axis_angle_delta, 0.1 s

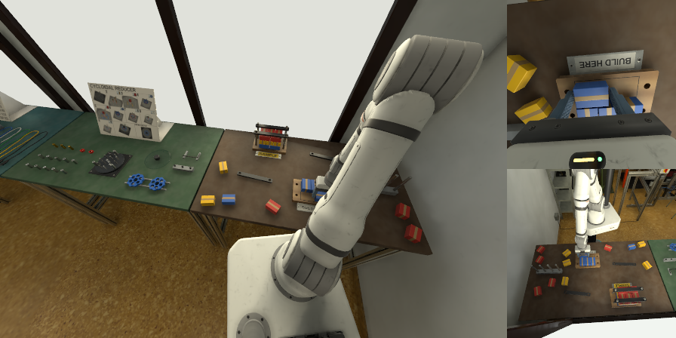R 344 -207 45, 0 0 -100, 26 96 0, 67. Base. Camera -2 143 741, 61 -5 -79, -9 -100 0

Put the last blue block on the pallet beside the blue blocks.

position: 0.0 0.0 1.1; gripper: 7.4
base: 0.0 0.0 0.0
